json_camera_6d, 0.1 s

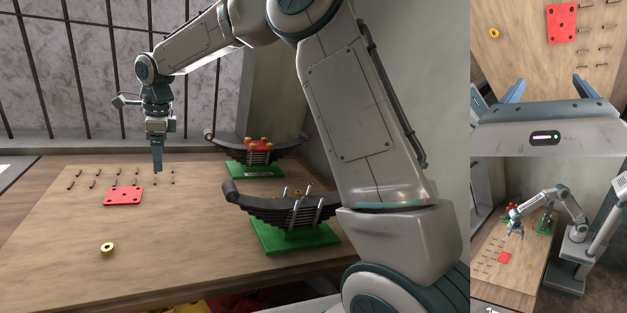R -206 2 608, -11 89 43, -23 -45 86, 98. Base. Camera 462, 11 -89 -44
{"arm": {"position": [-0.206, 0.002, 0.608], "rotation": [-0.967, 0.006, -0.254, -0.230, -0.447, 0.864], "gripper": 0.098}, "base": [0.000, 0.000, 0.000]}

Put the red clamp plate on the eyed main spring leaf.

{"arm": {"position": [-0.263, 0.004, 0.619], "rotation": [-0.969, 0.002, -0.247, -0.222, -0.448, 0.866], "gripper": 0.098}, "base": [0.000, 0.000, 0.000]}
